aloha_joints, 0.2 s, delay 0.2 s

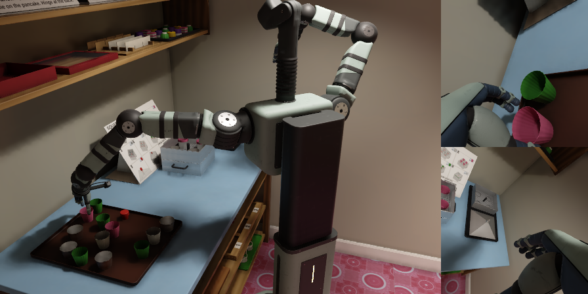R joints 170 39 64 107 83 -32 -27, 401 -202 518, -1 0 -100, 100 0 -1, 81, tips 13 -10 103, 18 89 104, 3 90 105, -11 90 102. L joints 119 64 -31 63 -37 -13 -42, 379 664 62, 0 1 -100, -99 -15 0, 58, tips 12 -4 105, 20 -74 106, 5 -75 105, -9 -34 55. Torso joints 776. Base. Camera -957 675 863, 84 -36 -42, -41 -91 -3
[2.077, 1.125, -0.549, 1.103, -0.645, -0.233, -0.734, 0.72, 0.012, -0.004, 0.105, 0.020, -0.074, 0.106, 0.005, -0.075, 0.105, -0.009, -0.034, 0.055, 2.963, 0.674, 1.111, 1.869, 1.450, -0.559, -0.475, 1.00, 0.013, -0.010, 0.103, 0.018, 0.089, 0.104, 0.003, 0.090, 0.105, -0.011, 0.090, 0.102, 0.776, 0.000, 0.000, 0.000]

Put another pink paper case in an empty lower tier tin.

[2.008, 1.146, -0.478, 1.075, -0.638, -0.230, -0.745, 0.57, 0.012, -0.010, 0.105, 0.020, -0.068, 0.106, 0.005, -0.068, 0.105, -0.009, -0.034, 0.055, 2.963, 0.675, 1.110, 1.869, 1.450, -0.559, -0.476, 1.00, 0.013, -0.010, 0.103, 0.018, 0.089, 0.104, 0.003, 0.090, 0.105, -0.011, 0.090, 0.102, 0.776, 0.000, 0.000, 0.000]
